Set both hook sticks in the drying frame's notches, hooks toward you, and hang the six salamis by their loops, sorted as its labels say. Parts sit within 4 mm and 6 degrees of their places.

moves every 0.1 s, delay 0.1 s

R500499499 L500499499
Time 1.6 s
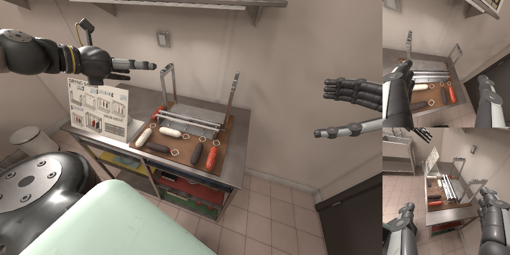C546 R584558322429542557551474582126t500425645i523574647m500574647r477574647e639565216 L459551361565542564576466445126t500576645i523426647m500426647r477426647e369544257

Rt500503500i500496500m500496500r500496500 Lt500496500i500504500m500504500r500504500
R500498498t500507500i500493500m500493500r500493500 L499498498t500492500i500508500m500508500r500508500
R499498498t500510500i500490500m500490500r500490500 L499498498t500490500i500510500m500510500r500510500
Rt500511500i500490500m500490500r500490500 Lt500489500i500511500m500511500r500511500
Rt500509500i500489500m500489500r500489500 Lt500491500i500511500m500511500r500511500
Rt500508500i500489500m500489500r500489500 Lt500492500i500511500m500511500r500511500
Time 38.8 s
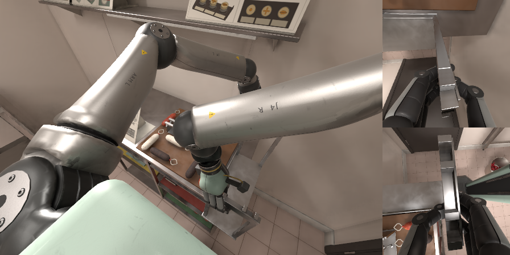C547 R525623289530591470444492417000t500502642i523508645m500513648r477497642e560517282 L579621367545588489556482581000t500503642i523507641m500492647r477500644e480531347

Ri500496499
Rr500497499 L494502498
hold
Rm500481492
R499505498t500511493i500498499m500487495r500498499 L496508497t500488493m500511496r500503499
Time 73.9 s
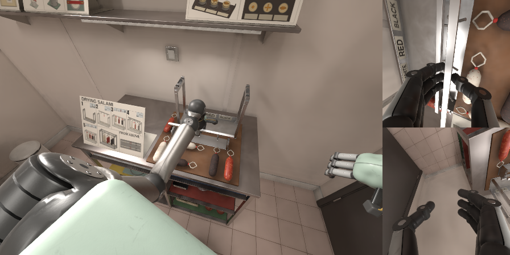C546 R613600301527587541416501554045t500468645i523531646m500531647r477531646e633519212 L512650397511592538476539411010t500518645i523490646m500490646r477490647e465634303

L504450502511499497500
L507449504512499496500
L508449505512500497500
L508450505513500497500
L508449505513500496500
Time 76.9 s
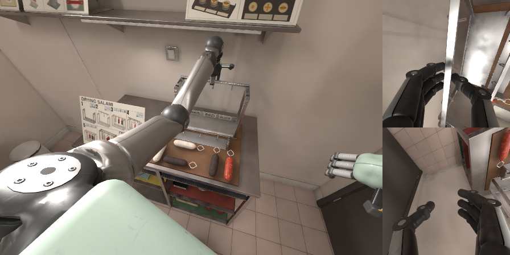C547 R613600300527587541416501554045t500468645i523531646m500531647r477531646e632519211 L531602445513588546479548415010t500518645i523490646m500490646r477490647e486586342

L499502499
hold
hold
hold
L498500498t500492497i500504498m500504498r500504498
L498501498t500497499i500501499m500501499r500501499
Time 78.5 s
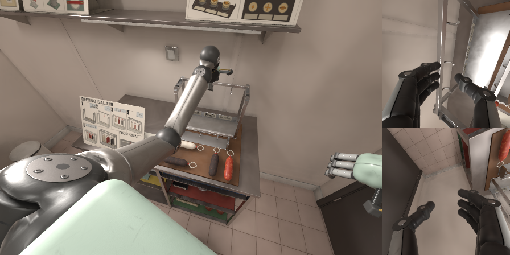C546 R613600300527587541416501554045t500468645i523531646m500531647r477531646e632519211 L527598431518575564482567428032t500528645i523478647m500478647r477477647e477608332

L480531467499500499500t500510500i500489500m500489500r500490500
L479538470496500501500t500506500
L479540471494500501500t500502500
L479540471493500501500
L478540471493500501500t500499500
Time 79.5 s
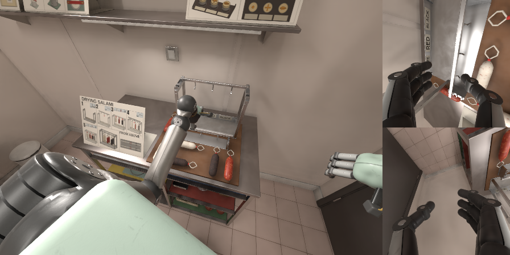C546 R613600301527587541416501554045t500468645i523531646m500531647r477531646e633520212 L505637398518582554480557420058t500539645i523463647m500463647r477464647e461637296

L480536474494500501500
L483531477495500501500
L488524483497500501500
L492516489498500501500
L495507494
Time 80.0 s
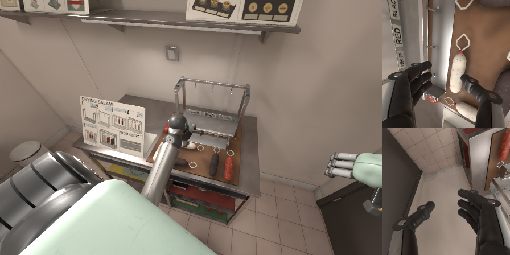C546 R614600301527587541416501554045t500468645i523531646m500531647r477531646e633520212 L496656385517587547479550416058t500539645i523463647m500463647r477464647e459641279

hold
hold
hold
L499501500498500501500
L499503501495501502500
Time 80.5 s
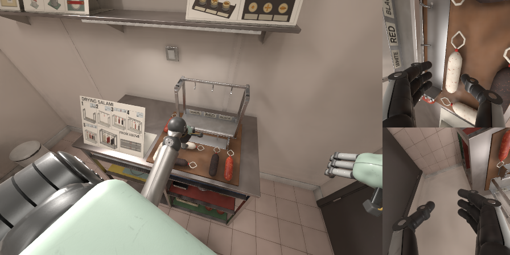C546 R614600301527587541416501554045t500468645i523531646m500531647r477531646e633520212 L495658384516588545479548415058t500539645i523463647m500463647r477464647e458641277

L500505502492501503500
L500507504489500504500
L500510505486500505500
L500511505485501506500
L500511505485501506500
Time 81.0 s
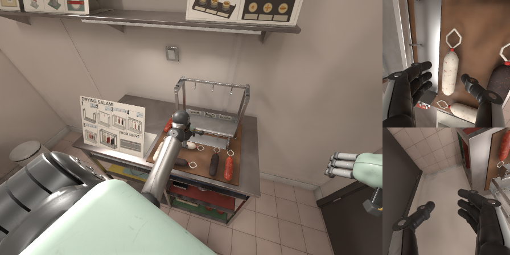C546 R614600301527587541416501554045t500468645i523531646m500531647r477531646e633520212 L495663386510596527476529407058t500539645i523463647m500463647r477464647e461639288

L499511504485500505500
L499512503487500505500
L499514502490501504500
L499515501493501503500
L499514500495500502500
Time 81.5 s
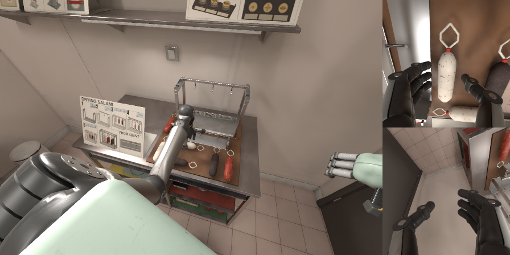C546 R613600301527587541416501554045t500468645i523531646m500531647r477531646e633520212 L495670387501600503473504404058t500539645i523463647m500463647r477464647e465634301

L500510499
L500506499499500500500
L499503499
hold
hold
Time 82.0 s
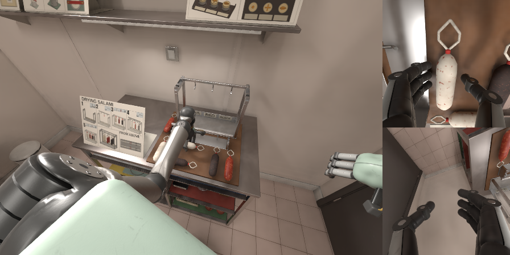C546 R613600301527587541416501554045t500468645i523531646m500531647r477531646e633520212 L495675387500600500473500404058t500539645i523463647m500463647r477464647e466633303

Lt500498500i500502500m500502500r500502500
Lt500495500i500505500m500505500r500505500
Lt500491500i500509500m500509500r500509500
Lt500489500i500511500m500511500r500511500
Lt500494500i500503500m500503500r500503500
Lt500494498i500503499m500503499r500503499
Lt500488496i500506498m500506498r500506498
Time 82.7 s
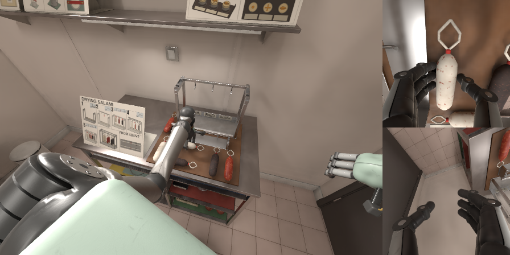C546 R613600301527587541416501554045t500468645i523531646m500531647r477531646e633520212 L495675387500600500473500404040t500530645i523472647m500472647r477473647e466633303

Lt500480494i500511498m500511498r500512498
Lt500481494m500511497r500512497
L499493499m500511498
L499487499i500510498
L499479499502498499500
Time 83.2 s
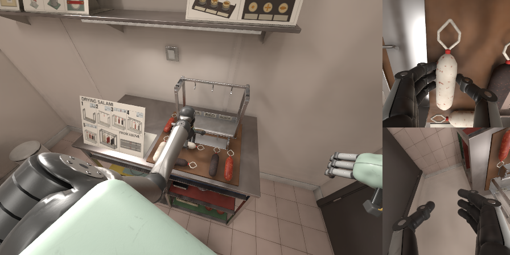C546 R613600301527587541416501554045t500468645i523531646m500531647r477531646e633520212 L495673387500600500473500404035t500527644i523474646m500474646r477474646e466633303

L499473497504495498500
L497471494507491495500
L496472493510487492500
L496475491512484491500
L496477490514482490500
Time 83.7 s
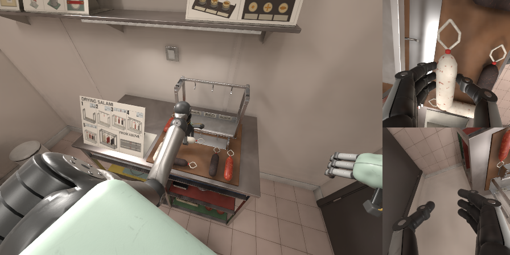C546 R613600301527587541416501554045t500468645i523531646m500531647r477531646e633519212 L494660385508599513490514402035t500527644i523474646m500474646r477474646e465636298

L495478489514480489500
L495478489515480489500
L496479490515481490500
L495480491515480490500
L495480493515480490500
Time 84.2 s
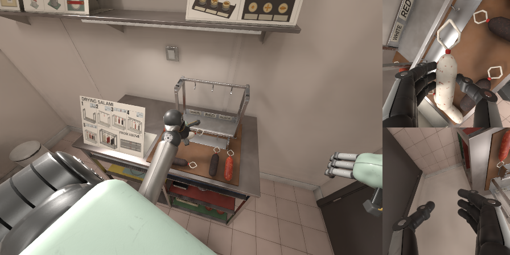C546 R613600301527587541416501554045t500468645i523531646m500531647r477531646e633520212 L492647380517588545530539413035t500527644i523474646m500474646r477474646e457641282

L496481498514481489500
L500485510513483487500
L504489522512484485500
L509492536511486484500e521503502
L513495545510487483500e545505500
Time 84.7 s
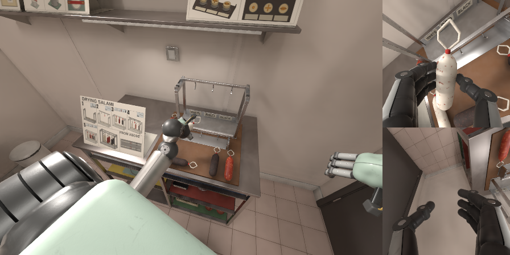C546 R614600301527587541416501554045t500468645i523531646m500531647r477531646e633520212 L493639386517569571565546440035t500527644i523474646m500474646r477474646e439640279

L514496550510487482500e553503504
L513496551510488483500e548499509
L512496549511489483500e540496512
L510496547512490482500e533494513
L507497543514493481500e524494511
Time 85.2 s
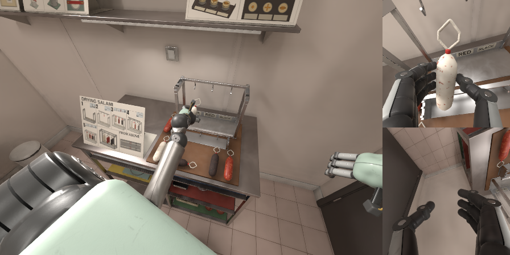C546 R613600301527587541416501554045t500468645i523531646m500531647r477531646e632519212 L500636414519547586589529465035t500527644i523474646m500474646r477474646e462640282

L505498539515495481500e516495511
L502499533515497482500
L502499528515499483500
L501499521512500487500
L500499513508500492500
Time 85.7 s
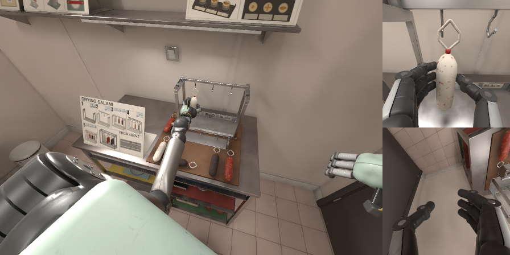C546 R613600301527587541416501554045t500468645i523531646m500531647r477531646e633519212 L501635433523518596597507475035t500527644i523474646m500474646r477474646e470638289

L499499505
hold
hold
hold
L500499503502500499500
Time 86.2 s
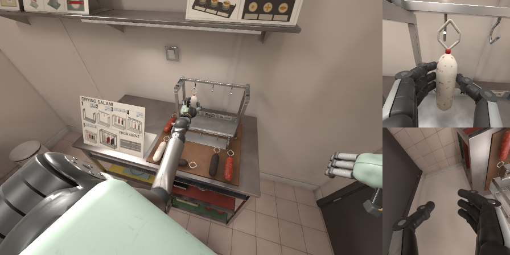C546 R613600301527587541416501554045t500468645i523531646m500531647r477531646e633519212 L502635436524510597597502475035t500527644i523474646m500474646r477474646e471637291

L500499507503500499500
L499500511504501499500
L499501515505501498500
L500503517505500498500
L502505515504500499500
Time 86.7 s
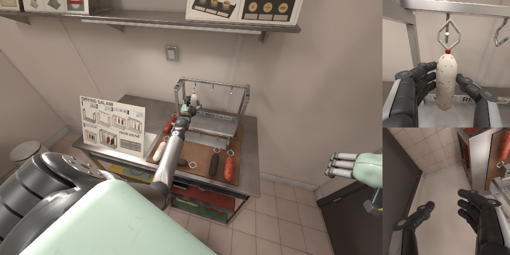C546 R613600301527587541416501554045t500468645i523531646m500531647r477531646e633519212 L502635442525502597597501475035t500527644i523474646m500474646r477474646e470636295

L502506513503500499500
L502508510502500499500
L502508507502500499500
L501507505502500500500
L500505503
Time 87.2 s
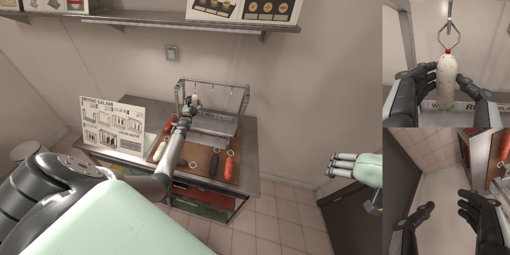C546 R613600301527587541416501554045t500468645i523531646m500531647r477531646e633519211 L503640449525497597597501475035t500527644i523474646m500474646r477474646e471632303

L500503501501500500500
Lt500483495i500510497
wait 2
L499499499
Lt500487496i500507498m500508498r500508498
L499499499500500499500t500496499i500502499m500503499r500503499
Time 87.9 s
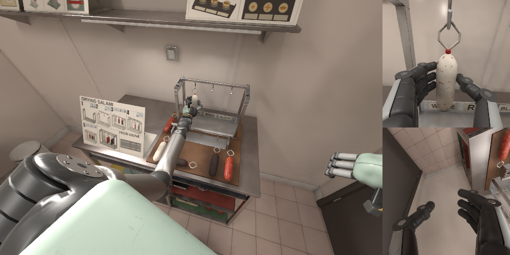C546 R613600301527587541416501554045t500468645i523531646m500531647r477531646e633519211 L503641450525496597597502475035t500527644i523475646m500474646r477474646e471632305

L498500498t500501500i500499500m500499500r500499500
hold
Li500499500m500499500r500499500
Lt500501500i500499500m500499500r500499500
Lt500503500i500497500m500497500r500497500
L500500499t500507500i500493500m500493500r500492500
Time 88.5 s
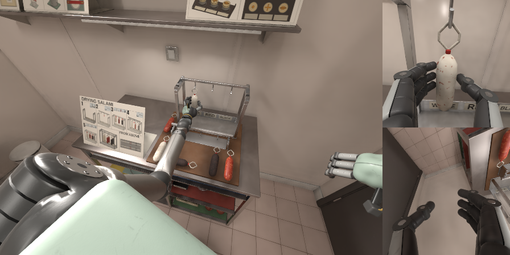C546 R613600301527587541416501554045t500468645i523531646m500531647r477531646e633519211 L503642449525496597597501475040t500529644i523473646m500472647r477472646e470632305

Lt500510500i500491500m500491500r500491500
L499500499t500508500
hold
L498499494
L496497488
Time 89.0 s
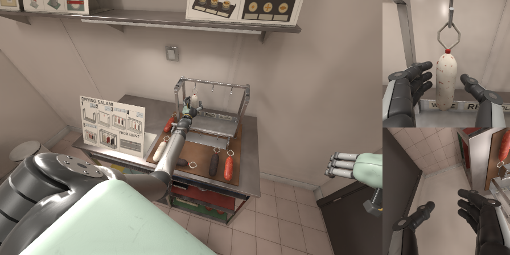C546 R613600301527587541416501554045t500468645i523531646m500531647r477531646e633519212 L503642449525496597597501475057t500538644i523464646m500464646r477464646e470632305

L494495478499500500500
L493493469498500501500
L494491460496500501500
L494488454494500502500
L495487452492500504500
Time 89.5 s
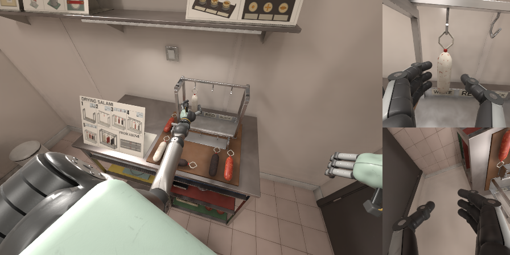C546 R613600301527587541416501554045t500468645i523531646m500531647r477531646e633519212 L501639433525501597597501475058t500539644i523464646m500463646r477464646e469637290

L496487453490501506500
L495487456490502510500e493504467
L493488460491502515500e490503474
L491489465493504519500
L490491468494505523500
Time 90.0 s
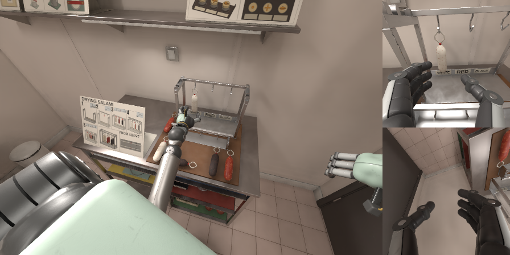C546 R613600301527587541416501554045t500468645i523531646m500531647r477531646e633520212 L498633409525523594595515471058t500539644i523464646m500463646r477463646e467641269

L490495470494507525500
L490498471493508525500
L489503470493509524500
L489507470493510524500
L489510470492511523500
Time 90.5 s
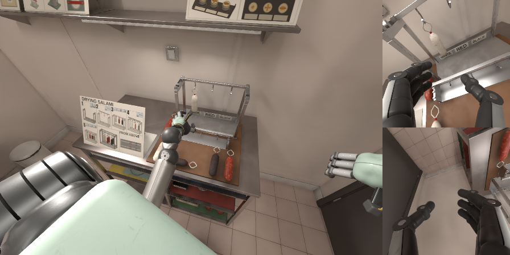C546 R614600301527587541416501554045t500468645i523531646m500531647r477531646e633520212 L493633392522545587574550456058t500539644i523464646m500463646r477463646e457642263

L489511470492512522500
L489512470491513522500e460497512
L488512469491515521500e451493520
L488514469491516520500e456492514
L487517469490517519500e473493501
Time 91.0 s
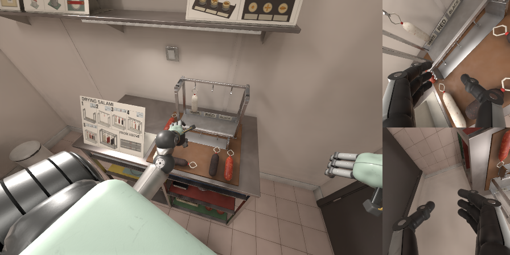C546 R614600301527587541416501554045t500468645i523531646m500531647r477531646e633519212 L488639375518565573537565433058t500539644i523464646m500463646r477463646e436640266

L489521469490518518500
L490525469490519516500
L492526471490518513500
L493525475491516511500
L494520482494512509500
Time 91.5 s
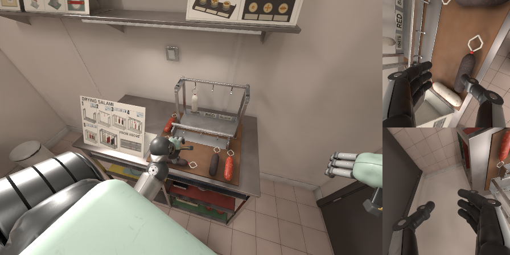C546 R614600301527587541416501554045t500468645i523531646m500531647r477531646e633520212 L483653359517583554493556417058t500539644i523464646m500463646r477463646e438639254

L495513488496507506500
L495506494498503503500
L497501499499501500500
hold
L501499499500500500500
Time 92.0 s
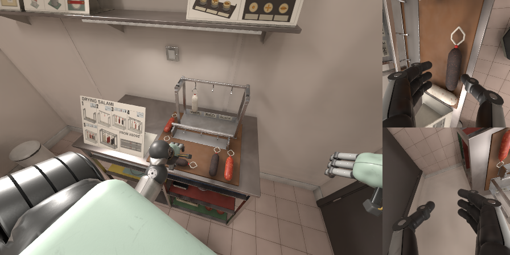C546 R614600301527587541416501554045t500468645i523531646m500531647r477531646e633520212 L482658355516587548481550415058t500539644i523464646m500463646r477463646e440639250

hold
hold
hold
hold
L500501500498500501500
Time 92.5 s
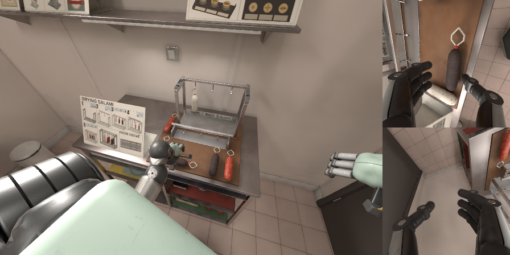C546 R614600301527587541416501554045t500468645i523531646m500531647r477531646e633520212 L482658355515587548481550416058t500539644i523464646m500463646r477463646e440639250

L500503501495500502500
L500506503492500502500
L501509504488500503500
L502510505486501504500
L502510505485501505500
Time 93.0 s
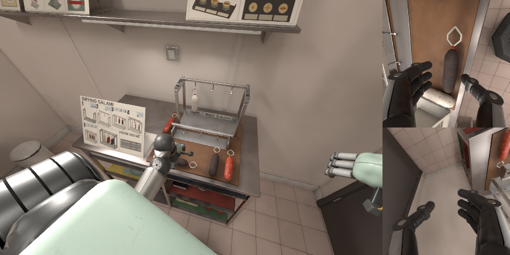C546 R614600301527587541416501554045t500468645i523531646m500531647r477531646e633520212 L482661356511593534479536409058t500539644i523464646m500463646r477463646e440640259

L502511505484500505500
L501512505485500505500
L501513504487501504500
L501514503489501503500
L500514501493500503500
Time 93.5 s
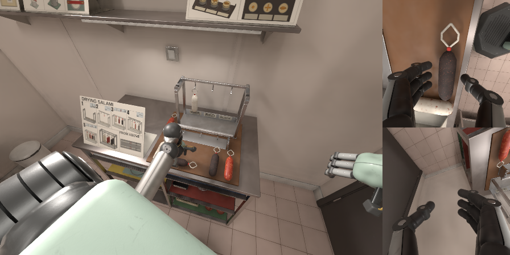C546 R614600301527587541416501554045t500468645i523531646m500531647r477531646e633520212 L483669358503600508476509403058t500539644i523464646m500463646r477463646e447641275

L500514500496500502500
L499511500497500501500
L499507499
hold
hold
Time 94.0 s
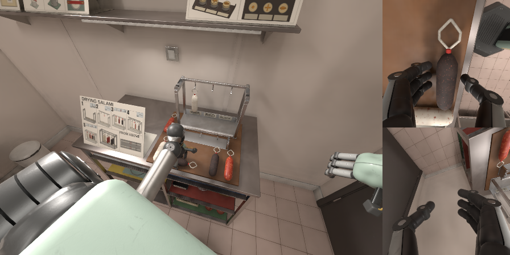C546 R614600301527587541416501554045t500468645i523531646m500531647r477531646e633520212 L483675358500600501476501403058t500539644i523464646m500463646r477463646e449641278

hold
Lt500497500i500503500m500503500r500503500
Lt500493500i500507500m500507500r500507500
Lt500490500i500510500m500510500r500510500
Lt500488500i500512500m500512500r500512500
Lt500499500i500501500m500501500r500501500
Lt500492498i500503499m500504499r500503499
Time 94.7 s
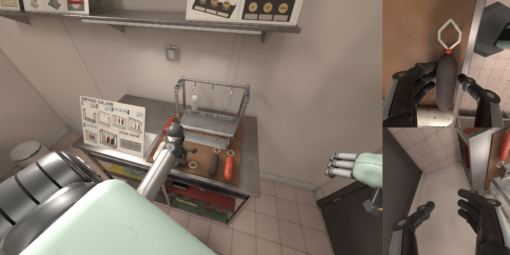C546 R614600301527587541416501554045t500468645i523531646m500531647r477531646e633520212 L483675359500600501476501403042t500531645i523472646m500472647r477472646e449641278

Lt500497500i500501500r500502500
Lt500489498i500506499m500507499r500507499
Lt500483495i500510498m500510498r500510498
Lt500481494i500510498m500510498r500510498
L499497500t500481494i500510498m500511498r500511498
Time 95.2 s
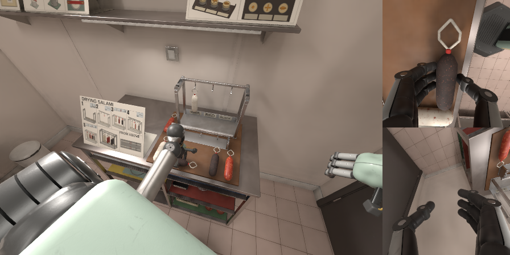C546 R614600301527587541416501554045t500468645i523531646m500531647r477531646e633520212 L483675359500600501476501403036t500528644i523474646m500474646r477474646e449641278

L499492500
L501484501501499499500
L504476503502497498500
L510472507504494497500
L517472512507490495500
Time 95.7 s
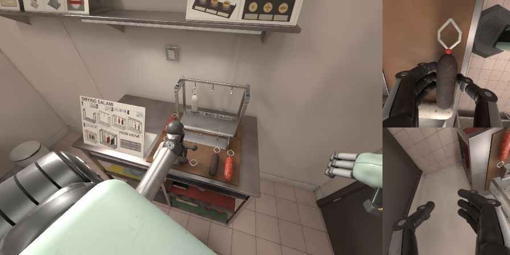C546 R614600301527587541416501554045t500468645i523531646m500531647r477531646e633520212 L484669359502600503478503402035t500527644i523475646m500474647r477475647e449641280

L523475517511485493500
L528477520513482491500
L531478522514481490500
L531480522514481489500
L532479523515480489500
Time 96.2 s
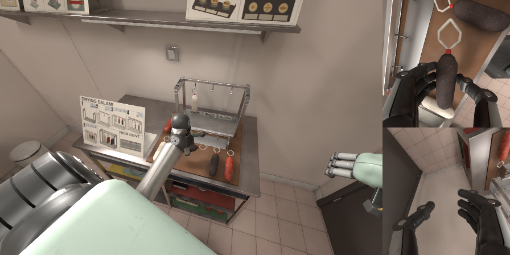C546 R614600301527587541416501554045t500468645i523531646m500531647r477531646e633520212 L496657368511597522504521402035t500527644i523475646m500474647r477475647e451640286

L531479523515480490500
L531480523515480490500
L531481523514481489500
L529482523514483487500
L528483523515485485500
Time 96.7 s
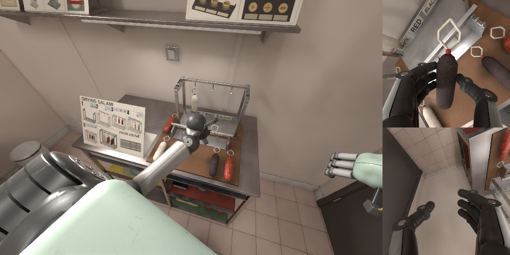C546 R614600301527587541416501554045t500468645i523531646m500531647r477531646e633519212 L516645383516582554547542423035t500527644i523475646m500474647r477475647e446635300

L526486523514487483500
L524489522514490481500
L524490522514492479500
L524491522514492479500
L524492523514492479500
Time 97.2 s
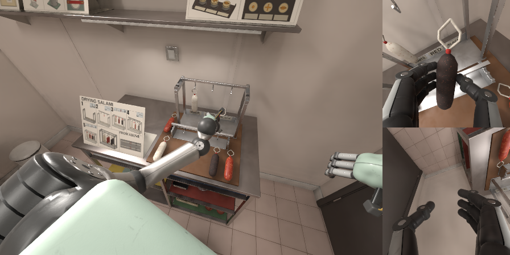C546 R613600301527587541416501554045t500468645i523531646m500531647r477531646e633519212 L531637397525558577576537447035t500527644i523475646m500474647r477475647e450634304

L523494524514492480500
L523496527513492481500
L522497530513493482500
L522499530512494483500
L520502529510494485500e531490511
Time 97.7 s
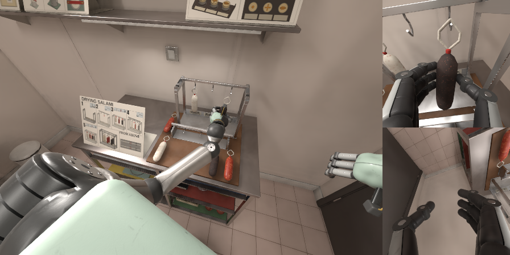C546 R613600301527587541416501554045t500468645i523531646m500531647r477531646e633519212 L542634410528530591592518465035t500527644i523475646m500474647r477475647e464635300

L515502524508495489500e527488512
L510501516505497493500e521490509
L506500508503499495500
L501499503
hold
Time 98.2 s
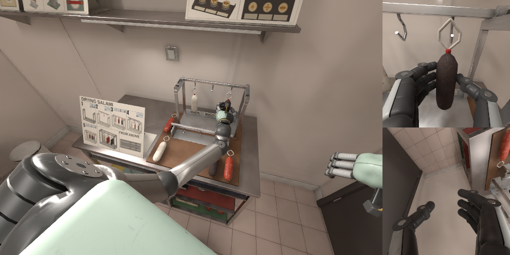C546 R613600300527587541416501554045t500468645i523531646m500531647r477531646e632519211 L551634423525509596597502475035t500527644i523475646m500474647r477475647e476631304

hold
hold
L500500502501499500500
L502500505502499500500
L505502509503500499500
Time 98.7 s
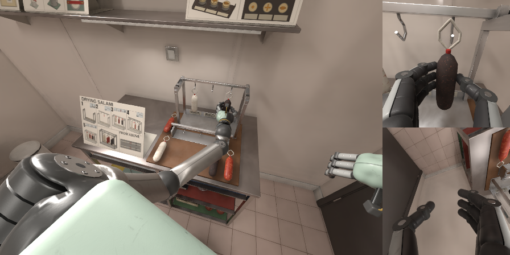C546 R613600301527587541416501554045t500468645i523531646m500531647r477531646e632519212 L552634424525508597597501475035t500527644i523475646m500474647r477475647e477630304

L506503513504499499500
L506504515504499499500
L505506514504500499500
L503508512503500499500
L501508510r500511496
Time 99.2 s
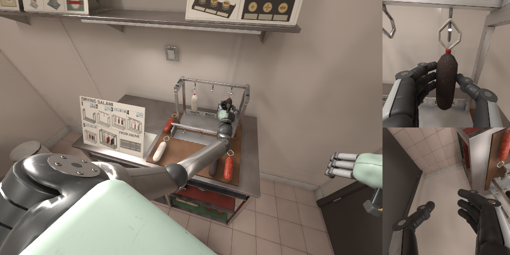C546 R613600300527587541416501554045t500468645i523531646m500531647r477531646e632519211 L555638432524501597597502476035t500527644i523475646m500474647r477475647e484625309

L501508507501500499500
L500507505502500499500
L500505503
L499502501
hold
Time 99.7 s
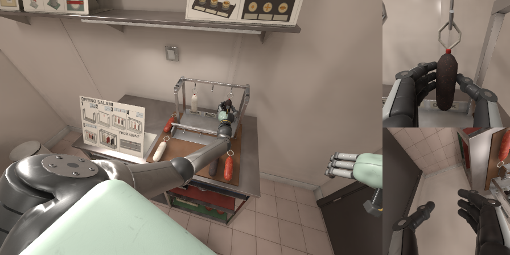C546 R613600300527587541416501554045t500468645i523531646m500531647r477531646e632519211 L557642436523498597597501477035t500527644i523475646m500474647r477475646e490620312

L498499499
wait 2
L498500499501500500500t500486496i500507498m500508498r500508498
L499501499502500500500t500495499i500503499m500503499r500503499
Lt500501500i500499500m500499500r500499500
L499499499
